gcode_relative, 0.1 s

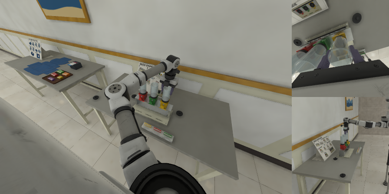R 795 152 259, 0 0 -100, -13 -99 0, 57. Base. Head 27 44. Camera 243 38 721, 64 33 -69, 46 -89 0

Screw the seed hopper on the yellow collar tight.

G91 G1 X0.0 Y0.0 Z0.0 A0.0 B0.0 C0.0 S72.1
